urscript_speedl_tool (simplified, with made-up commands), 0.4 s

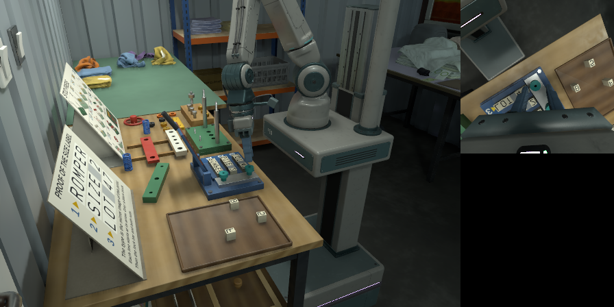R 47 473 908, 14 98 -16, -10 -15 -98, 36. Base. Camera 569, -1 46 89, 100 1 0

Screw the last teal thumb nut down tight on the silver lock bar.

speedl(in_tool([-0.003, -0.001, 0.033, 0.36, -0.24, -1.01]), a=5)
rq_move(173)
set_base([0.000, 0.000, 0.000])
